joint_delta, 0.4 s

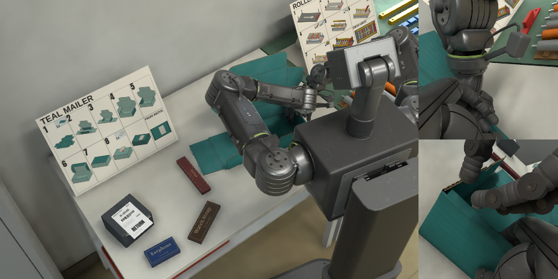R joints 93 34 -133 87 -32 29 98, 491 -121 31, 0 -1 -100, 1 100 -1, 6, tips 13 32 102, 17 50 104, 2 50 104, -10 51 101, -24 50 92. L joints 94 5 -116 107 45 -57 104, 425 -123 110, -9 -13 -99, -93 37 4, 8, tips 12 -29 104, 18 -50 105, 3 -50 105, -10 -51 102, -23 -52 92. Torso joints 797. Base. Camera -549 598 1391, 61 -22 -76, -39 -92 -5

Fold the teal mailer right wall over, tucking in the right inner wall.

R497501501499501499499494t501526487i500480490m501489494r500495498l500499500 L477504484485468529483501t500501500i500500500m500500500r500500500l500500500 B500500500
